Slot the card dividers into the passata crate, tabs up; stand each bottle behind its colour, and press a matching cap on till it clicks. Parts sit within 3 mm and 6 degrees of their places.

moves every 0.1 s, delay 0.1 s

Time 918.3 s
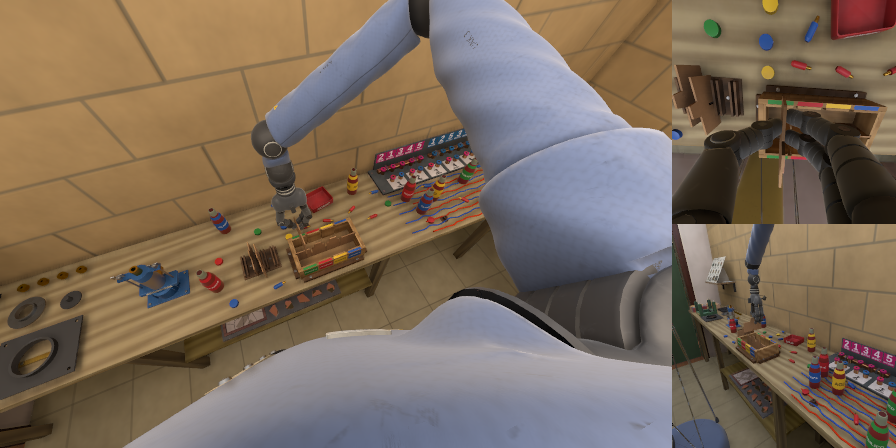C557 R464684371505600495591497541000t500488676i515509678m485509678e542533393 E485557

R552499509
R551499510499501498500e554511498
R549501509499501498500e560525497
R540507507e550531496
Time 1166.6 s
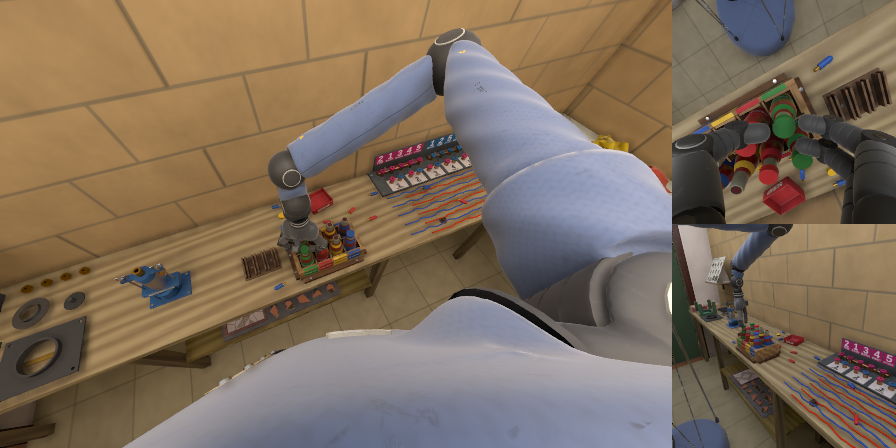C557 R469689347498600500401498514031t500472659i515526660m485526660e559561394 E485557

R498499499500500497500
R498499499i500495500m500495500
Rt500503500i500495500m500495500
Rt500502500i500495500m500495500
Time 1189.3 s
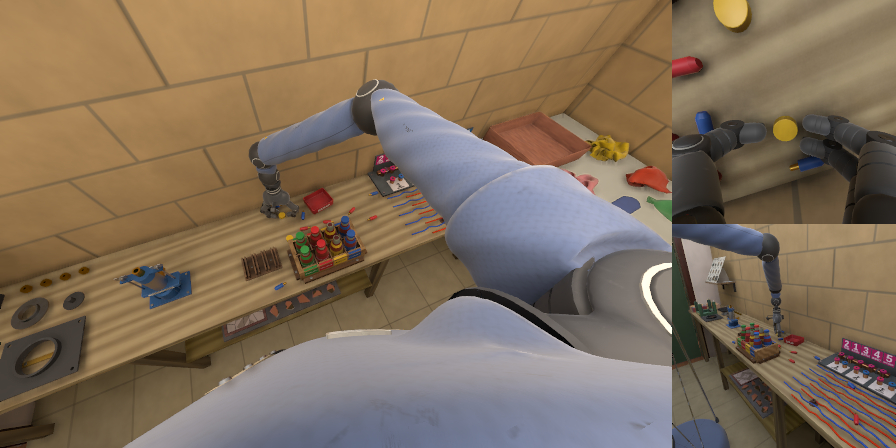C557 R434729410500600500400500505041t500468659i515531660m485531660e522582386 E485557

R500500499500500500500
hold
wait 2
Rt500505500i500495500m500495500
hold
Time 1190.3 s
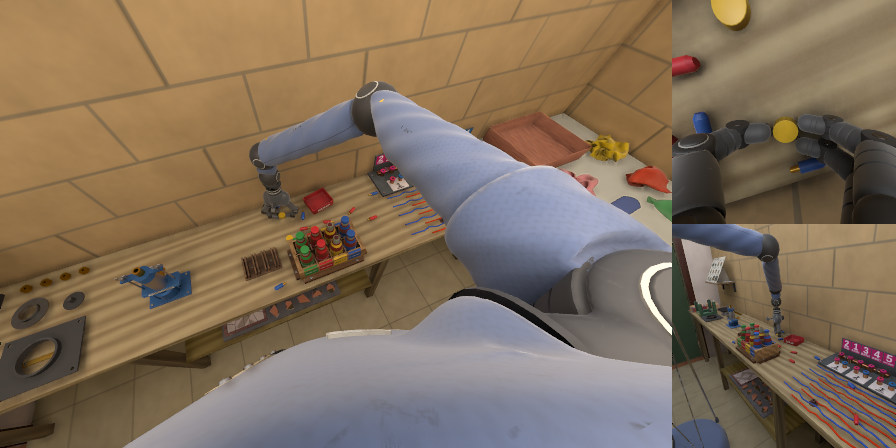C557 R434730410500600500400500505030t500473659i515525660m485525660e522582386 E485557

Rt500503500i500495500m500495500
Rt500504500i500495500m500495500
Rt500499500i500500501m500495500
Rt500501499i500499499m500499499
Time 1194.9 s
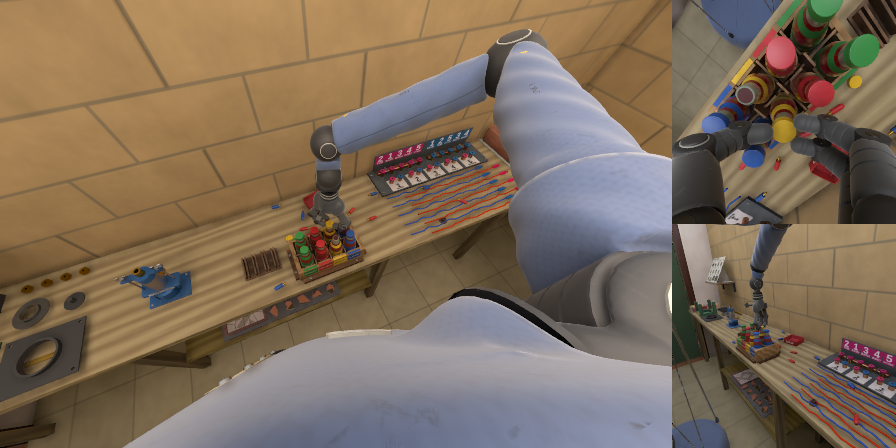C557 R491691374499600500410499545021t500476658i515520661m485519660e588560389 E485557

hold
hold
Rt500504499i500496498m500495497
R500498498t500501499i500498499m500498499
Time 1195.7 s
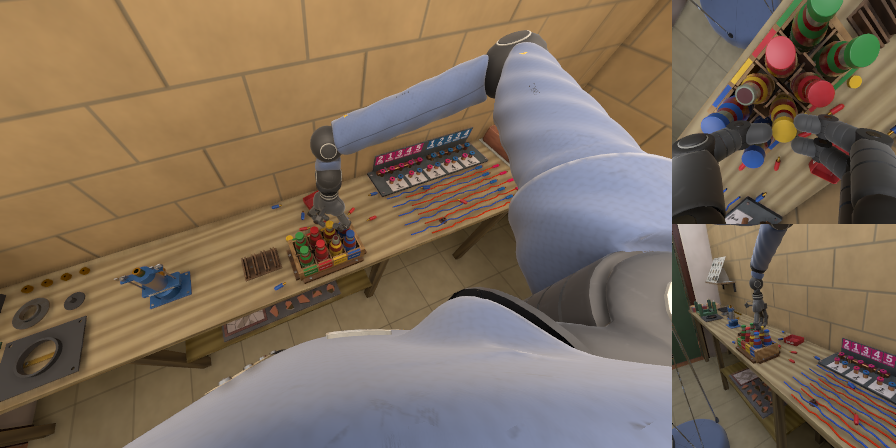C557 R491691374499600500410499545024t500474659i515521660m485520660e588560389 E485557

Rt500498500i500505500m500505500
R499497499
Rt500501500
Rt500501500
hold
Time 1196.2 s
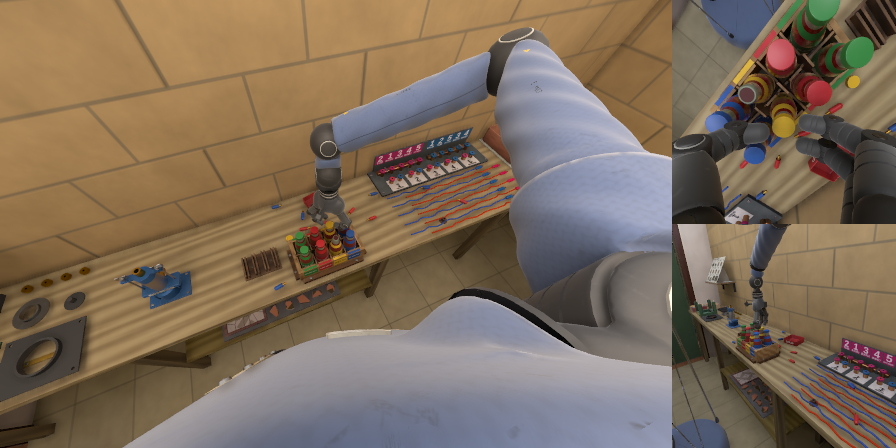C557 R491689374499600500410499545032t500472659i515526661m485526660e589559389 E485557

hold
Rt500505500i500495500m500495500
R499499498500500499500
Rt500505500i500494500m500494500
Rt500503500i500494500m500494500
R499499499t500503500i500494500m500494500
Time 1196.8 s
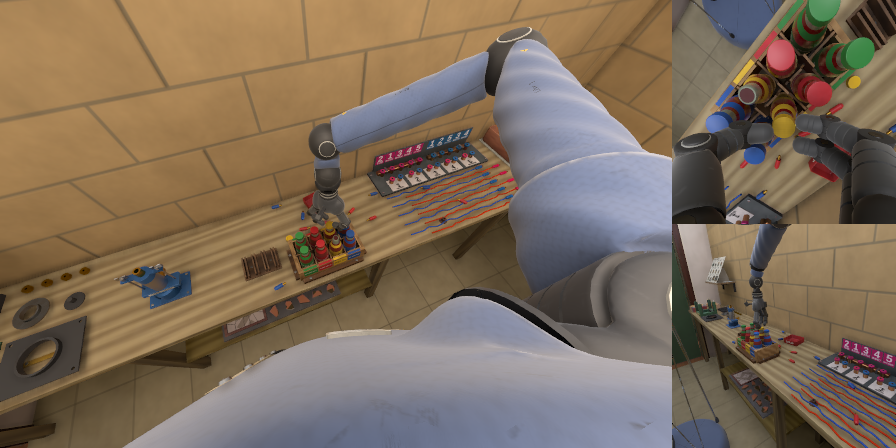C557 R491689374500600500410500544022t500477659i515522661m485521660e588559389 E485557

Ri500494500m500494500
Rt500503500i500494500m500494500
Rt500504500i500494500m500494500
Rt500504500i500494500m500494500
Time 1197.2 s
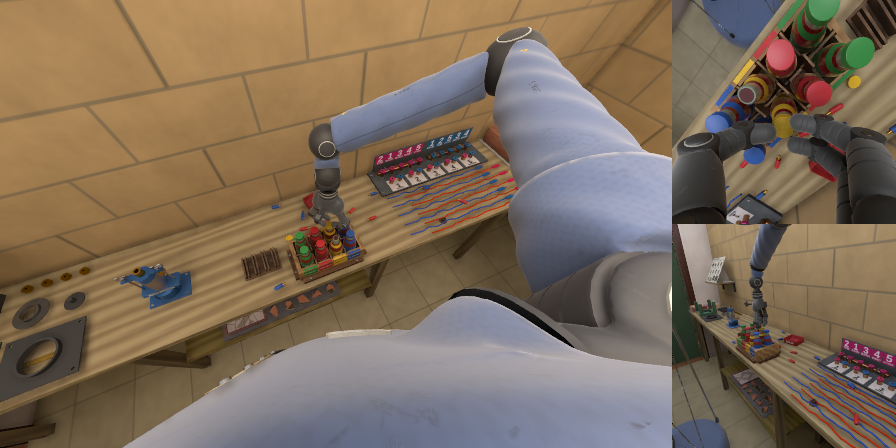C557 R491689374500600500410500544013t500480659i515515661m485514661e588559389 E485557

R499500499t500505500i500494500m500494500
Rt500505500
Rt500505500
Rt500505499i500498499
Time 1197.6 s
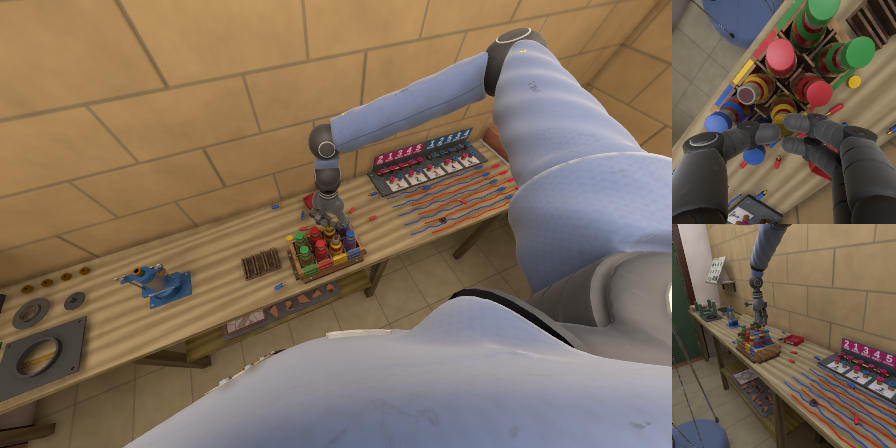C557 R490689374500600500410500544000t500485659i515508661m485507661e588559389 E485557

Rt500505499
R500499498t500501499i500498499m500499499
R500500498t500503497i500496497m500496497
R499501499t500507495i500493496m500493495
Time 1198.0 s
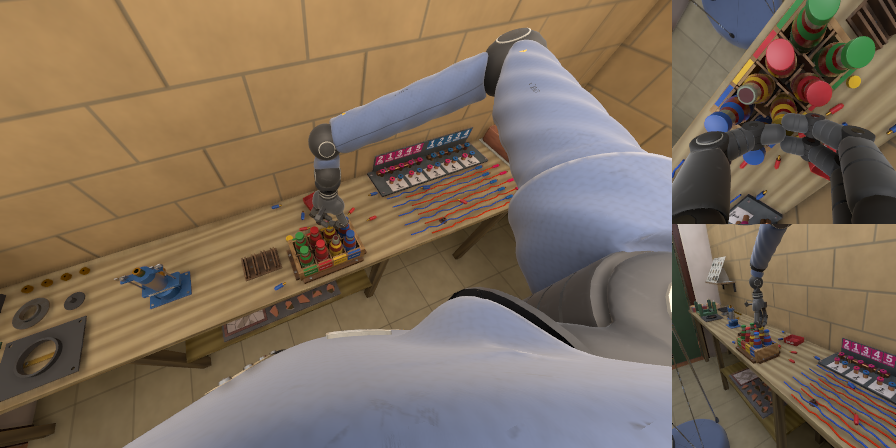C557 R491689374500600500410500545000t500490658i515506660m485507660e588559389 E485557

R499501499t500510494i500492495m500491495
R499502499t500507496i500494497m500494497
R499503498t500503499i500498499m500498499
R500504498t500499501i500501501m500501501
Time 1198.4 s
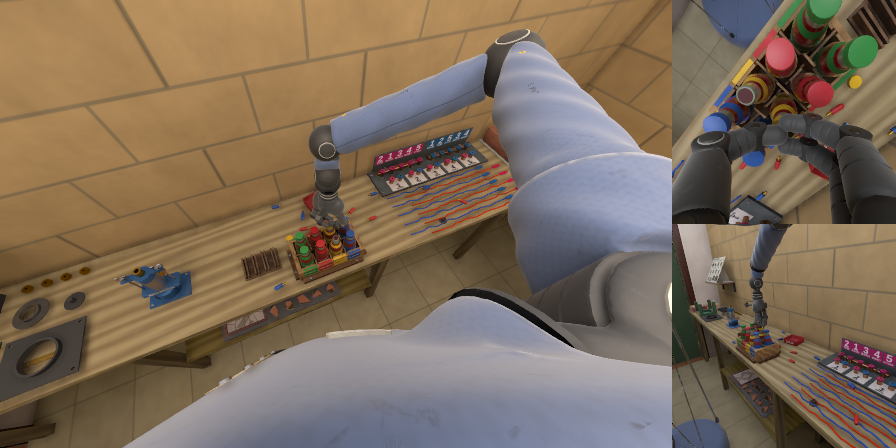C557 R490690374500600500410500545000t500493656i515503658m485503658e588560389 E485557

R500506498t500502499i500498500m500498500
R500509499t500507497i500495498m500495498e498504500
R500511499499500499500t500508496i500494497m500494497
R500512498
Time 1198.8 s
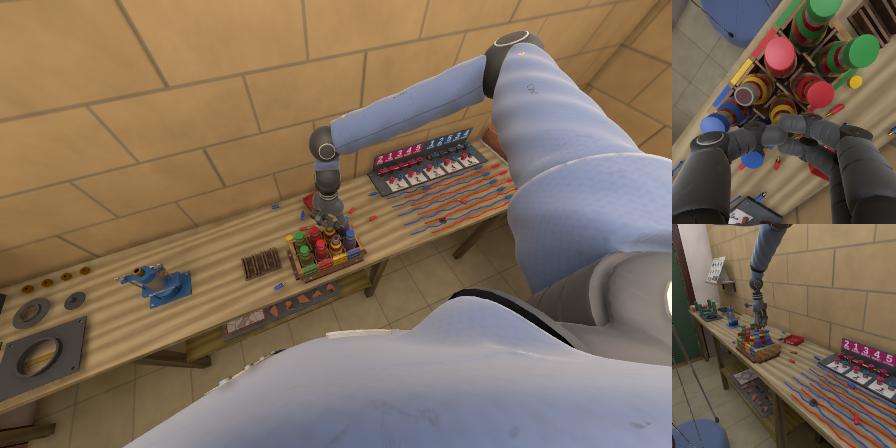C557 R490691375500600501410499545000t500492655i515503657m485503657e587560390 E485557

R500513498t500507497
R501513498
Ri500495500
R501509497
R501505497
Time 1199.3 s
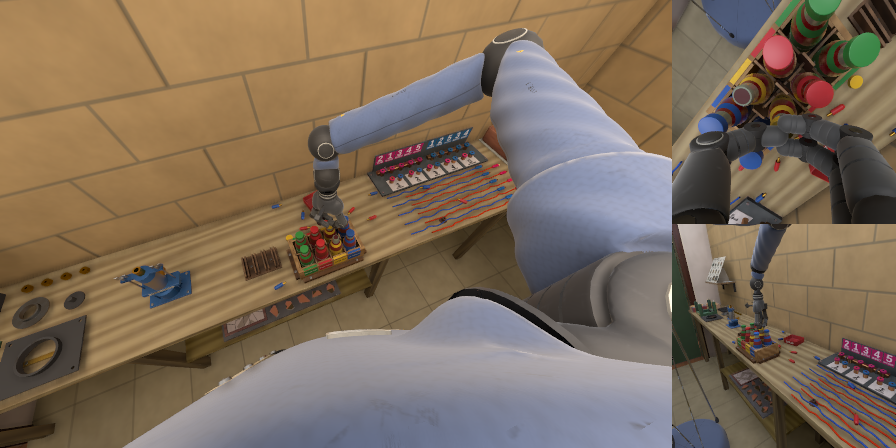C557 R490691375500600500411500545000t500493653i515502655m485502655e586559391 E485557

R501501497
R501499497
R501499497
hold
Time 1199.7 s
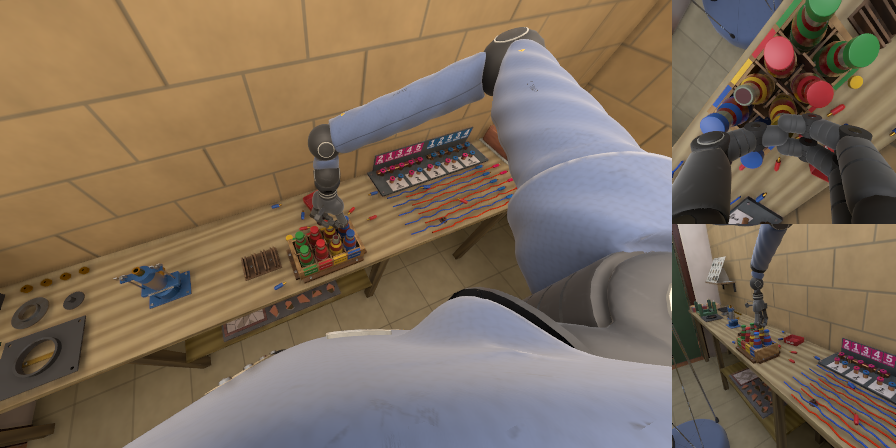C557 R490690374500600500410500545000t500493655i515503657m485503657e587559390 E485557

R500500498
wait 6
Rt500504498i500497499m500497499
Rt500500501i500500501m500500501
Rt500498501i500501501m500501501
R500496498t500495502i500506502m500506502
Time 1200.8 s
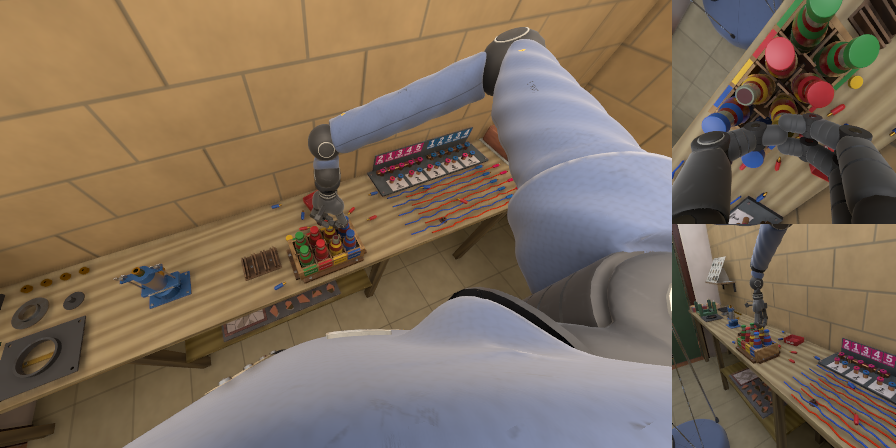C557 R490690374500600500410500545000t500492656i515503658m485503658e587559390 E485557

R500490498t500485502i500515502m500515502
R498480499t500479502i500520501m500520501
R495472499500499500500t500480503i500520501m500520501
R486475500500497500500t500488502i500516501m500516501e492483503
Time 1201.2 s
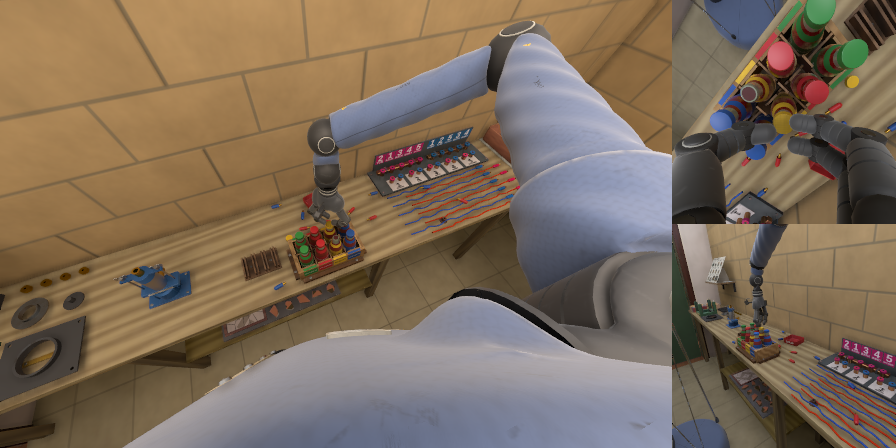C557 R490684374500600500410500545021t500476659i515519660m485519660e588556390 E485557

R475485502500494500500t500494501i500509500m500509500
R462495504500490499500
R452500506500487500500
R448503506500485500500t500500499i500501500m500501500e452503507
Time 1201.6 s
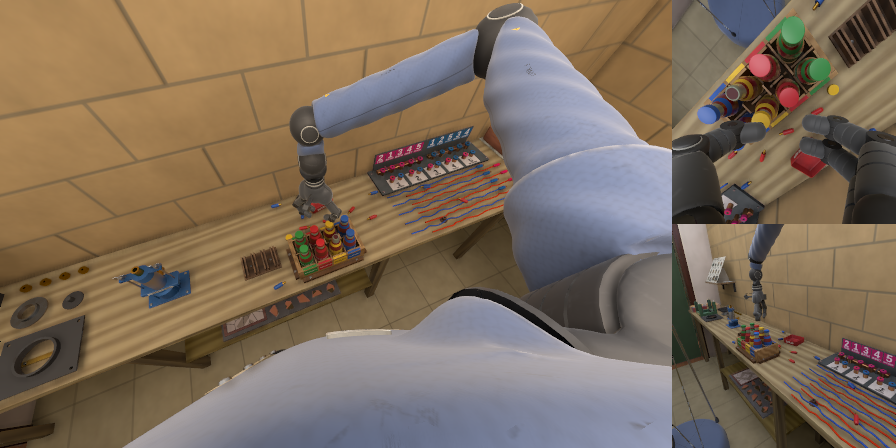C557 R478678376500600500406501534041t500467660i515530660m485530660e578551392 E485557

R449503506501483500500e452500505
R452507505501482500500e453503503
R457516504501482500500e457511501
R464528503500483501500e463518500
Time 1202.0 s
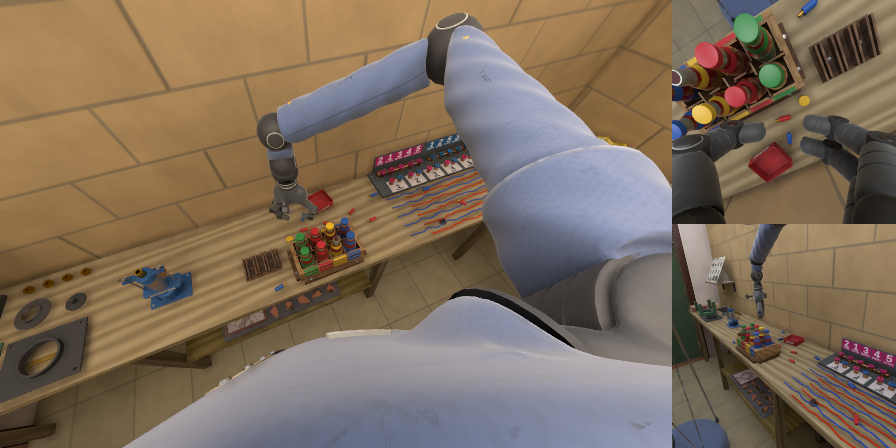C557 R458685378501600499400501510042t500467659i515531660m485531660e557555394 E485557

R472539503500483501500e469524498
R482545502501485501500e477528497
R488545501501487501500e482528496
R494543499501491501500e488528496
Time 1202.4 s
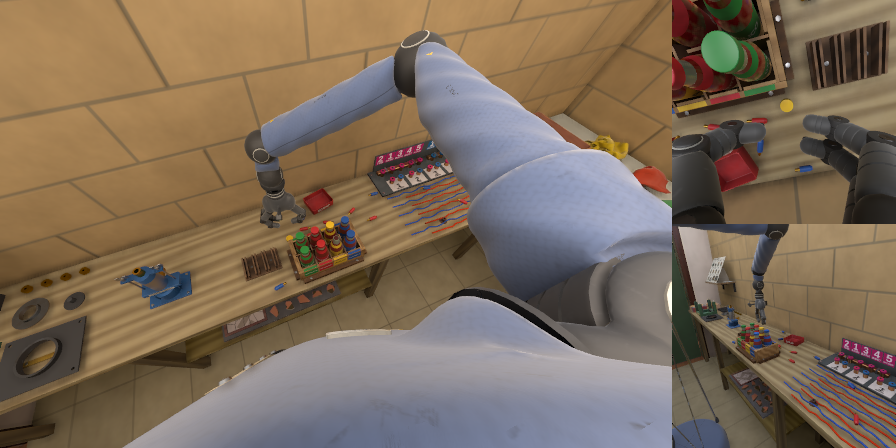C557 R447700380501600499401501486042t500467659i515531660m485531660e542561393 E485557

R498534499501494501500
R500523499
R501514499
R500506498
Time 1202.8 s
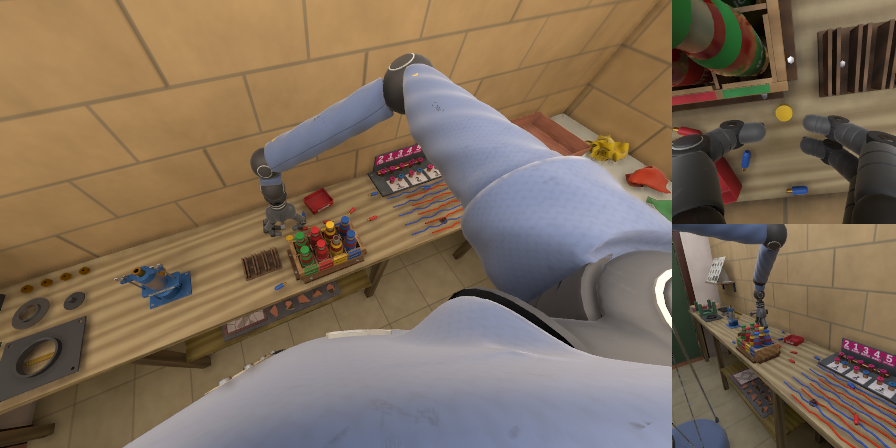C557 R446714380500600500402500478042t500467659i515531660m485531660e538571392 E485557

hold
R499499499
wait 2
R499504499
R499511499
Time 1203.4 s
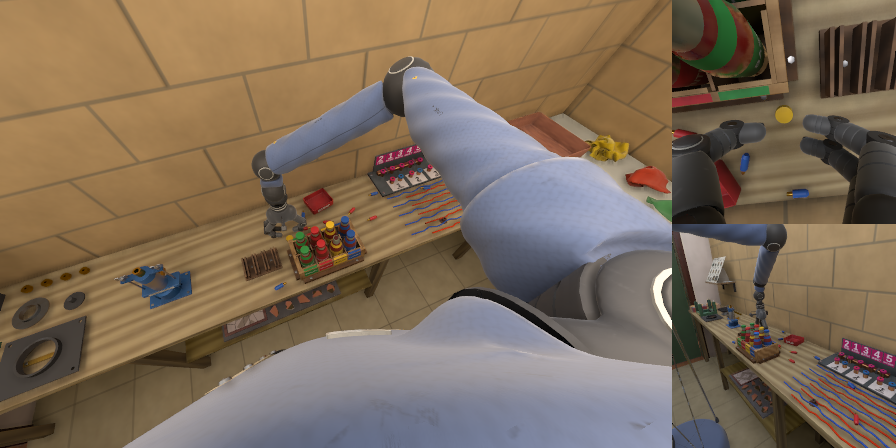C557 R446715380500600500402500478042t500467659i515531660m485531660e539572392 E485557

R500522499
R500528500e493518496
R500526499
R499518499
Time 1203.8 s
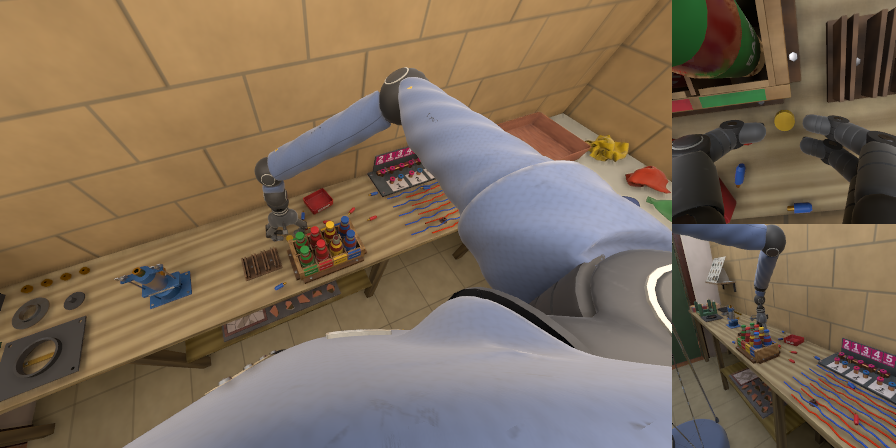C557 R446723380500600499402500478042t500467659i515531660m485531660e537578390 E485557

R500512498
R500508499
hold
hold
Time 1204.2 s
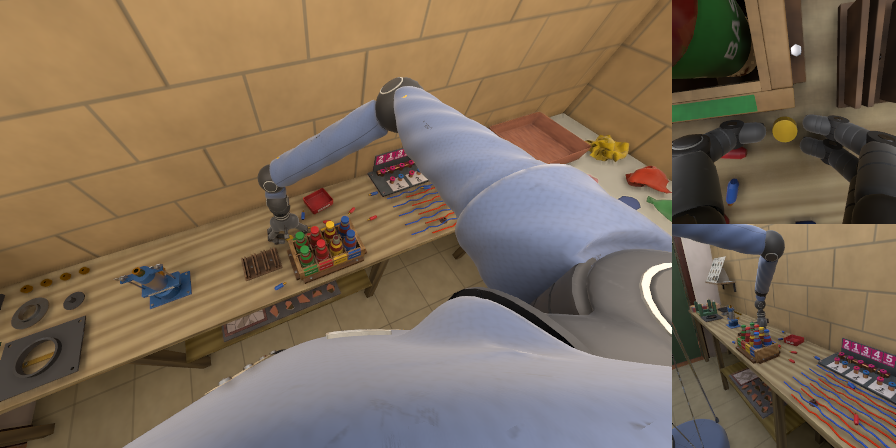C557 R446730380500600500402500478042t500467659i515531660m485531660e536582389 E485557

hold
hold
Rt500505499i500496500m500496500
Rt500506500i500495500m500495500
Ri500495500
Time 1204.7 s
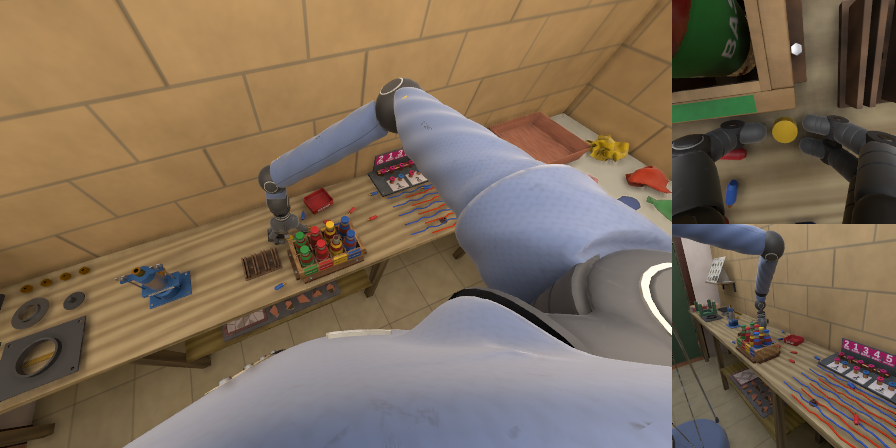C557 R446730380500600500402500478038t500469659i515529660m485529660e536582389 E485557

Rt500503500i500495500m500495500
Rt500502500i500495500m500495500
Rt500502500i500495500m500495500
Rt500503500i500495500m500495500
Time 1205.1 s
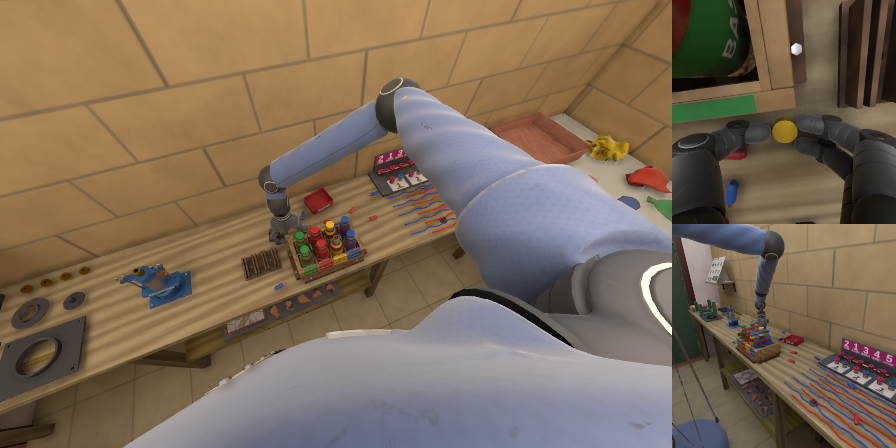C557 R446730380500600500402500478027t500474659i515523660m485523660e536582389 E485557

Rt500504500i500495500m500495500
Rt500500499i500499500m500495500
Rt500500499m500501500
Rt500502498i500498499m500499499
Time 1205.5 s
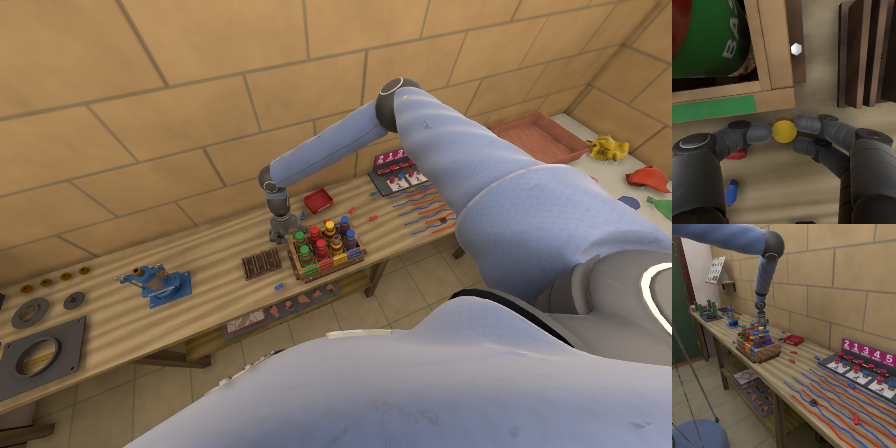C557 R446730380500600500402500478023t500474659i515520660m485519660e536582389 E485557

Rt500505498i500496498m500498498
hold
Rt500505499m500496499
Ri500495498
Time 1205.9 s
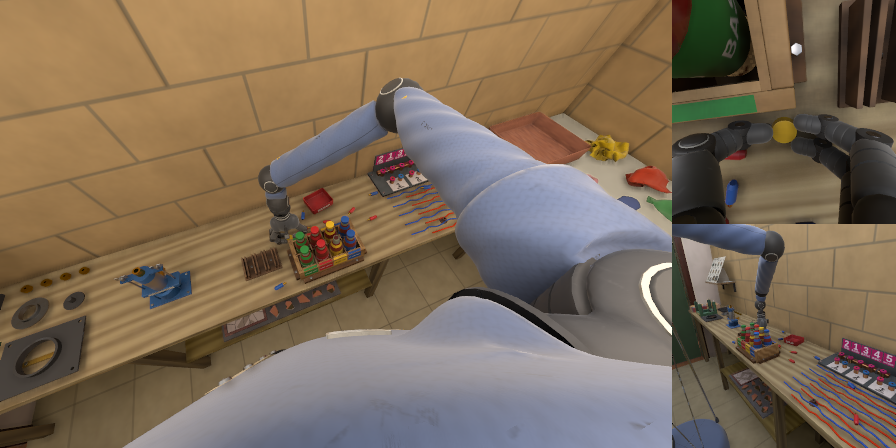C557 R446730380500600500402500478022t500476658i515520660m485520660e536582389 E485557

hold
Rm500496498
Rt500505498
R499494499
R499486499
R499473499500498500500
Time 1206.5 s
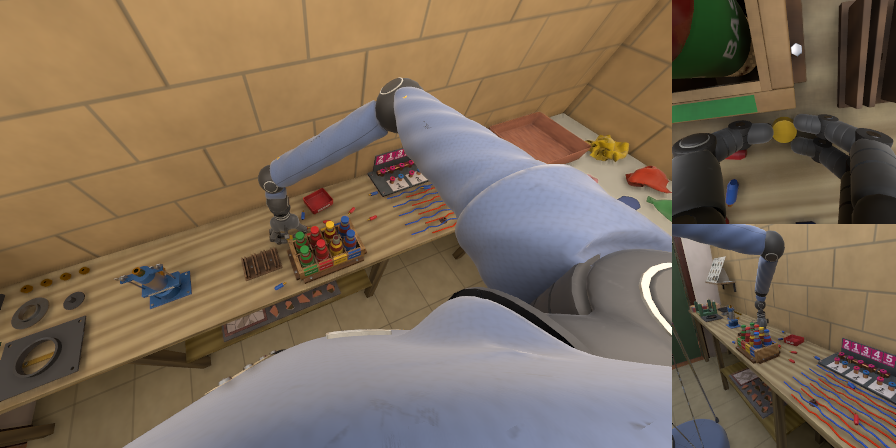C557 R446729380500600500402500478022t500476659i515520660m485519660e536581389 E485557

R500462498500495499500m500495498e504472506
R500452498500490499500i500494497e504463507
R499447499500486500500t500506498e504461506
R502445498500483500500e508459505
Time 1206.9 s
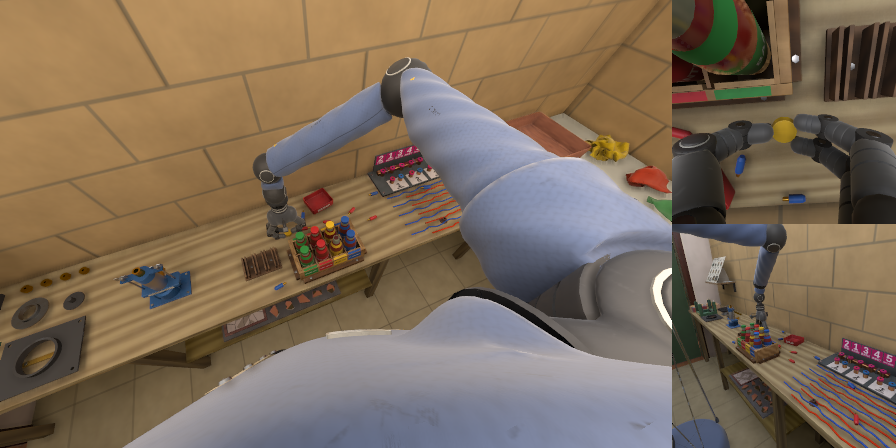C557 R446714380500600500404500471022t500476658i515520660m485519660e538570392 E485557

R506447496500482500500e510459504
R510451494499482500500e514461503
R515455492499482499500
R523463489499481499500
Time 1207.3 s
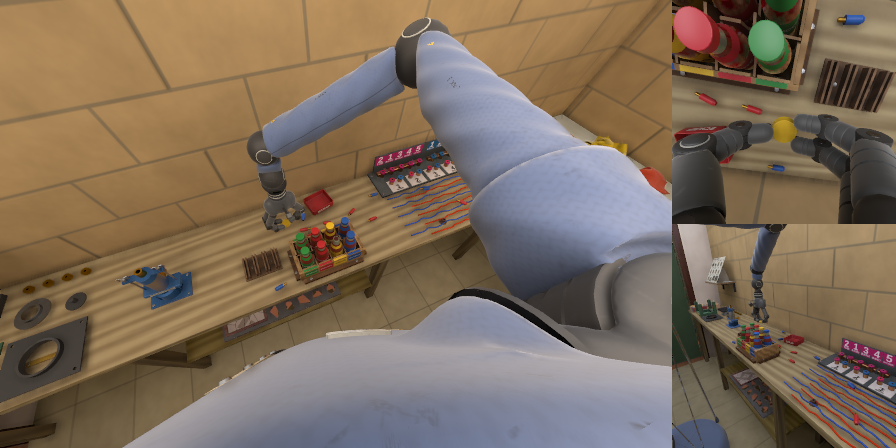C557 R448697379499600500413499450021t500476659i515520660m485519660e543554394 E485557

R530471487499481499500
R536483484499481500500
R540492483500482500500e535488498
R544498481499482499500e534492497
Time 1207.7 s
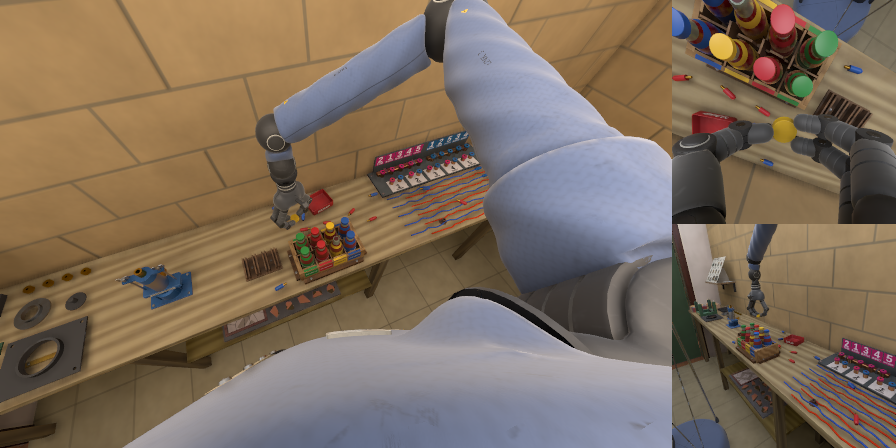C557 R461682374499600499433499426021t500476659i515520660m485519660e555543394 E485557

R545498480499482499500e537493496
R545496480499482500500e540493495
R547498479499483500500e543494494
R541497482500487499500
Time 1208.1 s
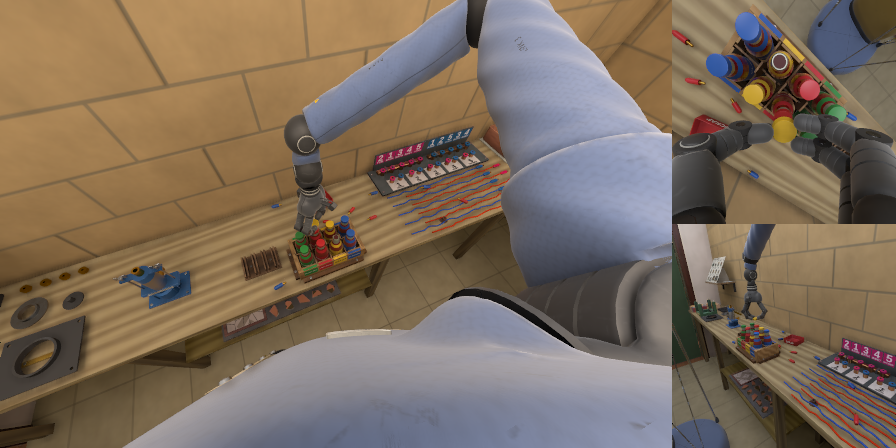C557 R481679366499600499455499411021t500476659i515520660m485519660e570537393 E485557

R534498485500491499500
R522499490500494499500
R513499493
R505499496499499499500
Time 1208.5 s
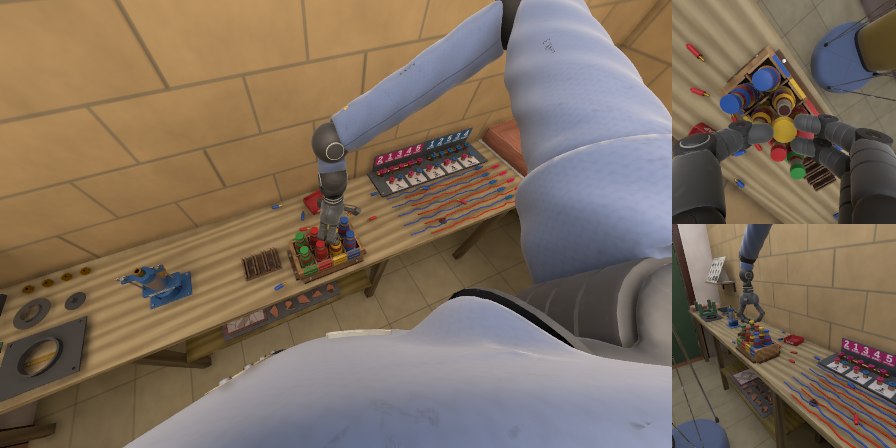C557 R495680361499600499469499405021t500476659i515520660m485519660e583537391 E485557

hold
hold
hold
hold
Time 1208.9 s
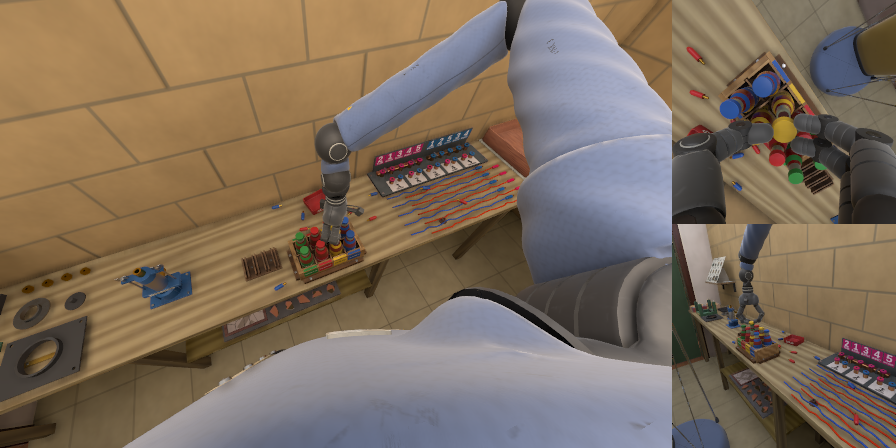C557 R497680360500600498470498405021t500476659i515520660m485519660e584537390 E485557

R499505499501500500500
R499512499
R499520499
R499523499e498517501
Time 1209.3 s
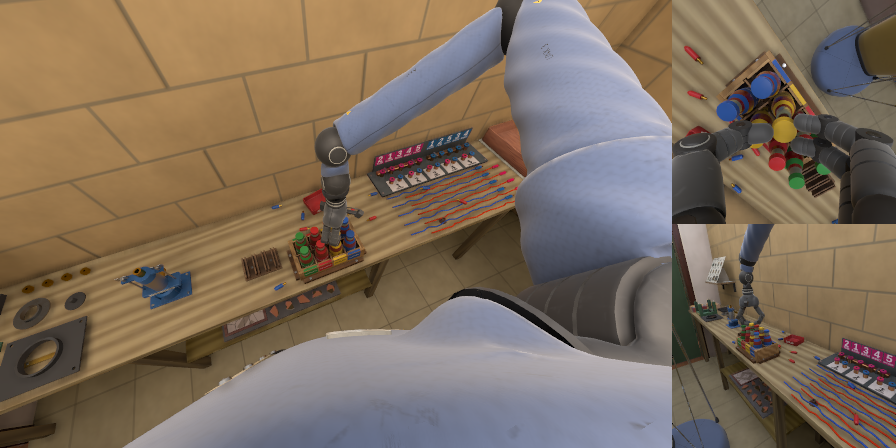C557 R497684360500600498470499404021t500476659i515520660m485519660e584539391 E485557

R499519499501500500500
R500512498
R499506499t500505498i500493497m500494497
R500506498
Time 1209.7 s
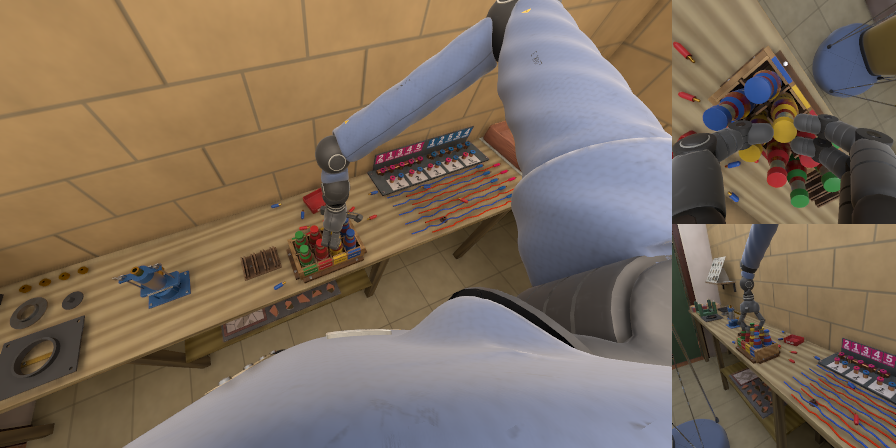C557 R497689360500600499470499404021t500476659i515520660m485519660e582542391 E485557

hold
R499500499
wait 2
Rt500504499i500495498m500496498
R499497499t500501499i500498499m500498499
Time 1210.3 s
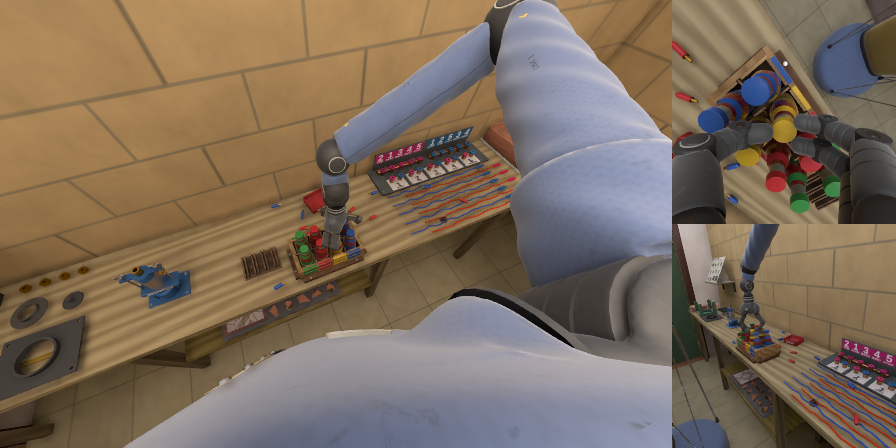C557 R497690360500600499470499404021t500476659i515520660m485519660e582544391 E485557

R499496499t500499500i500501500m500501500
R499494499t500498500i500502500m500502500
R499492498t500497500i500504500m500504500
R499492498t500496500i500505500m500504500
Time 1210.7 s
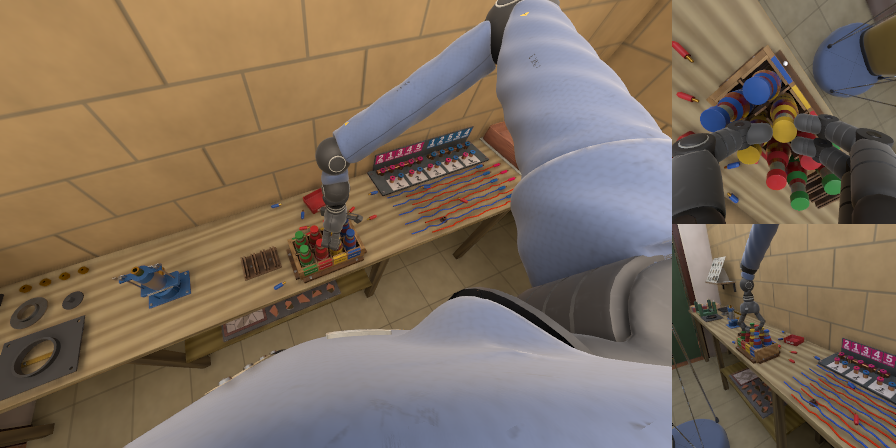C557 R497689360500600499470499404024t500475659i515521661m485520660e582543391 E485557

R500495498t500498500m500505500
R500497499
hold
R499499499
